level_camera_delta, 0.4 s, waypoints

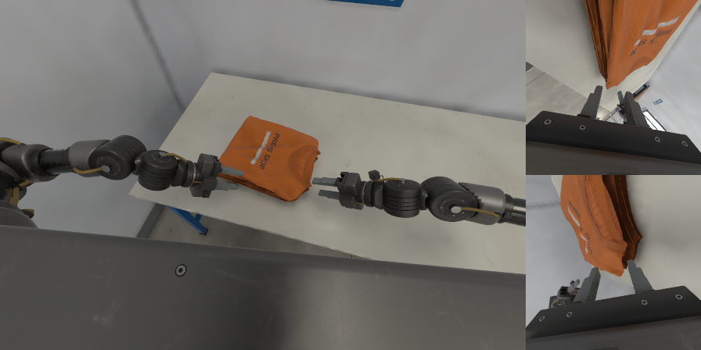R 180 525 259, -71 57 41, 49 82 -29, 49. L -81 490 266, 78 59 20, 41 -72 56, 39. Base. Head 5 60. Camera 646, 0 87 50, 100 0 0

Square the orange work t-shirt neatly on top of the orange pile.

R502498501501500502500 L514500495497494503500 B500500500 E500500
